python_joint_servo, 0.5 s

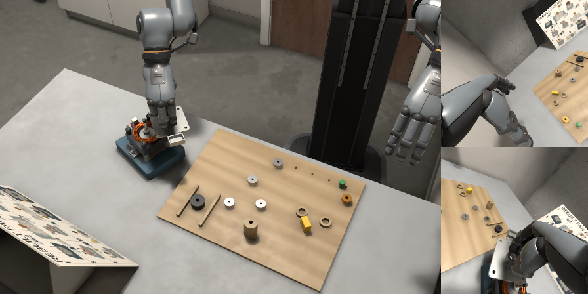R joints -45 97 5 118 67 -14 16, 430 -457 160, 2 -1 -100, 96 27 2, 19, tips 16 27 124, 25 62 124, 6 63 124, -14 43 57. L joints 23 8 -24 123 10 -103 17, 522 61 316, 0 0 -100, -93 36 0, 96, tips 17 13 122, 29 -106 123, 6 -107 125, -18 -107 121. Torso joints 776. Base. Camera 1204 -129 1038, -62 -16 -77, -22 98 -3
right.servo_j([-0.781, 1.688, 0.087, 2.053, 1.162, -0.252, 0.288])
right.gripper.move(0.019)
right.move_thumb(0.016, 0.027, 0.124)
right.move_index(0.025, 0.062, 0.124)
right.move_middle(0.006, 0.063, 0.124)
right.move_ring(-0.014, 0.043, 0.057)
left.servo_j([0.410, 0.133, -0.426, 2.152, 0.177, -1.797, 0.301])
left.gripper.move(0.096)
left.move_thumb(0.017, 0.013, 0.122)
left.move_index(0.029, -0.106, 0.123)
left.move_middle(0.006, -0.107, 0.125)
left.move_ring(-0.018, -0.107, 0.121)
torso.move(0.776)
base.move(0.000, 0.000, 0.000)

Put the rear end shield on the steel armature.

right.servo_j([-0.697, 1.656, 0.181, 1.903, 1.961, -0.459, -0.625])
right.gripper.move(0.004)
right.move_thumb(0.017, 0.041, 0.120)
right.move_index(0.024, 0.056, 0.122)
right.move_middle(0.006, 0.057, 0.122)
right.move_ring(-0.013, 0.043, 0.057)
left.servo_j([0.413, 0.132, -0.426, 2.152, 0.177, -1.801, 0.302])
torso.move(0.775)
